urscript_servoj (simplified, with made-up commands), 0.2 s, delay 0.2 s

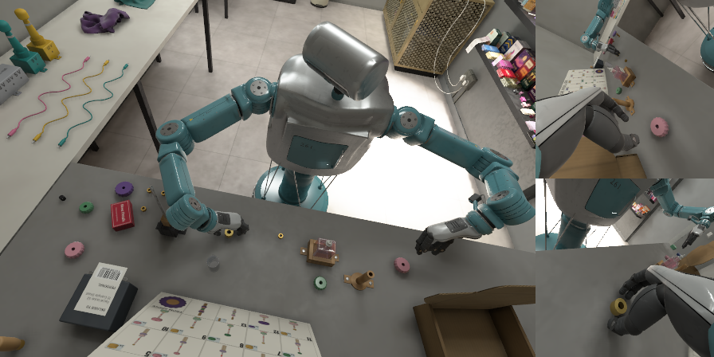R joints 86 52 -63 88 112 -90 -75, 526 -249 20, 0 0 -100, -34 94 0, 48, tips 15 15 124, 24 78 125, 6 79 125. L joints 73 76 -35 111 107 -76 -54, 513 329 127, 30 7 -95, -17 99 2, 17, tips 15 -24 124, 15 -69 125, 7 -43 74. Torso joints 128. Base. Camera 840 -156 806, -57 0 -82, -16 98 10
right: servoj([1.5022, 0.9073, -1.0914, 1.5363, 1.9562, -1.5785, -1.3111])
right: rq_move(127)
right: set_thumb([0.015, 0.015, 0.124])
right: set_index([0.024, 0.078, 0.125])
right: set_middle([0.006, 0.079, 0.125])
left: servoj([1.2740, 1.3325, -0.6033, 1.9452, 1.8692, -1.3320, -0.9392])
left: rq_move(210)
left: set_thumb([0.015, -0.024, 0.124])
left: set_index([0.015, -0.069, 0.125])
left: set_middle([0.007, -0.043, 0.074])
set_torso([0.128])
set_base([0.000, 0.000, 0.0000])

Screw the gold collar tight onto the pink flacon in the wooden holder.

right: servoj([1.4956, 0.9066, -1.0924, 1.5337, 1.9519, -1.5730, -1.3174])
right: rq_move(152)
right: set_thumb([0.015, 0.020, 0.124])
right: set_index([0.024, 0.073, 0.125])
right: set_middle([0.006, 0.074, 0.125])
left: rq_move(209)
left: set_thumb([0.016, -0.024, 0.124])
set_base([0.000, 0.000, 0.0003])
